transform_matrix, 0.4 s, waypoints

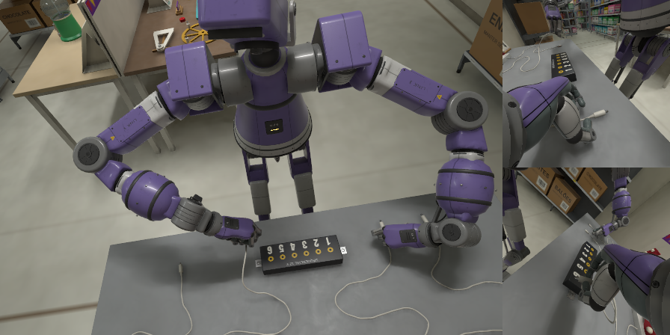R 322 -132 101, 14 10 -99, -1 99 10, 1, tips 18 34 106, 19 56 108, 6 45 63, -10 43 56. L 320 289 26, -45 2 -89, 4 100 0, 16, tips 17 -25 106, 17 -69 107, 6 -43 74, -10 -40 66. Base. Camera 736 -30 941, -64 -6 -77, 9 98 -15
right matrix: -0.990 -0.005 0.138 0.322 0.009 0.995 0.101 -0.132 -0.138 0.101 -0.985 0.101; gripper: 0.001; thumb: 0.018 0.034 0.106; index: 0.019 0.056 0.108; middle: 0.006 0.045 0.063; ring: -0.010 0.043 0.056
left matrix: -0.890 0.041 -0.454 0.320 0.037 0.999 0.019 0.289 0.454 0.001 -0.891 0.026; gripper: 0.016; thumb: 0.017 -0.025 0.106; index: 0.017 -0.069 0.107; middle: 0.006 -0.043 0.074; ring: -0.010 -0.040 0.066
base: 0.000 0.000 0.000

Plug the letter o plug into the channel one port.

right matrix: -0.908 -0.077 0.413 0.340 -0.020 0.990 0.141 -0.066 -0.419 0.120 -0.900 0.109; gripper: 0.000; thumb: 0.018 0.039 0.104; index: 0.020 0.050 0.104
left matrix: -0.890 0.041 -0.454 0.319 0.037 0.999 0.019 0.289 0.455 0.001 -0.891 0.025; gripper: 0.015; index: 0.017 -0.069 0.108; ring: -0.010 -0.040 0.067
